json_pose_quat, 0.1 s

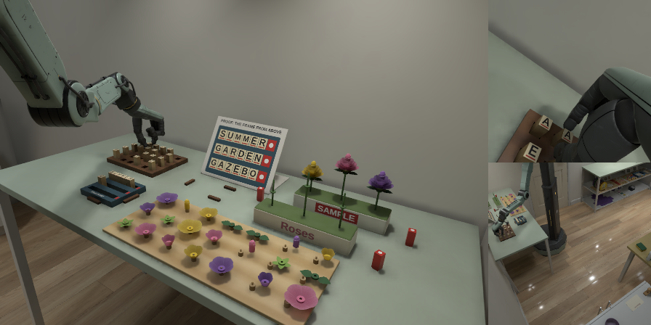R 279 657 47, 2 2 -100, 75 66 3, 9, tips 20 36 148, 21 76 150, 8 52 90, -13 49 80. Camera 351 -544 445, 22 90 -38, 97 -23 3
{"arm": {"position": [0.279, 0.657, 0.047], "rotation": [0.006, 0.413, 0.911, 0.011], "gripper": 0.009, "thumb": [0.020, 0.036, 0.148], "index": [0.021, 0.076, 0.150], "middle": [0.008, 0.052, 0.090], "ring": [-0.013, 0.049, 0.080]}}

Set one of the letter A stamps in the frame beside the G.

{"arm": {"gripper": 0.007, "thumb": [0.020, 0.037, 0.148], "index": [0.021, 0.074, 0.150]}}
